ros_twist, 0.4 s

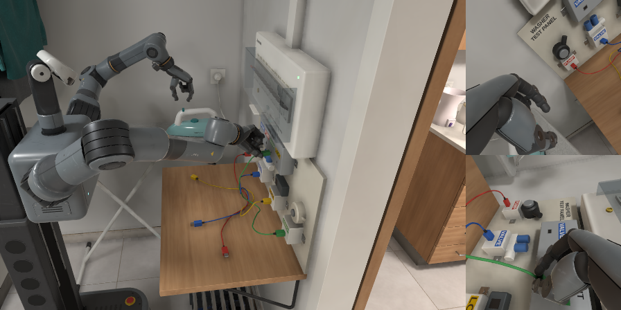R 681 -28 264, 71 -6 -70, 25 95 17, 0, tips 18 34 123, 24 55 124, 6 44 74, -13 40 66. L 438 360 317, -4 7 -100, -100 -3 4, 18, tips 16 -23 124, 26 -71 125, 6 -43 75, -13 -40 67. Base. Camera 420 -981 815, 15 85 -50, 99 -16 3

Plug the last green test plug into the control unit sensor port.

right_twist: {linear: {x: 0.005, y: -0.005, z: 0.014}, angular: {x: 0.00, y: -0.01, z: 0.00}}
right_gripper: {position: 0.000}
right_thumb: {thumb_x: 0.003, thumb_y: 0.024, thumb_z: -0.010}
right_index: {index_x: 0.000, index_y: -0.020, index_z: -0.011}
right_middle: {middle_x: 0.000, middle_y: 0.001, middle_z: -0.009}
right_ring: {ring_x: 0.000, ring_y: 0.000, ring_z: -0.007}
left_twist: {linear: {x: -0.001, y: 0.000, z: 0.000}, angular: {x: 0.00, y: 0.00, z: 0.00}}
left_gripper: {position: 0.018}
left_thumb: {thumb_x: 0.000, thumb_y: 0.000, thumb_z: 0.000}
left_index: {index_x: 0.000, index_y: 0.000, index_z: 0.000}
left_middle: {middle_x: 0.000, middle_y: 0.000, middle_z: 0.000}
left_ring: {ring_x: 0.000, ring_y: 0.000, ring_z: 0.000}
cmd_vel: {linear: {x: -0.001, y: 0.000}, angular: {z: 0.001}}
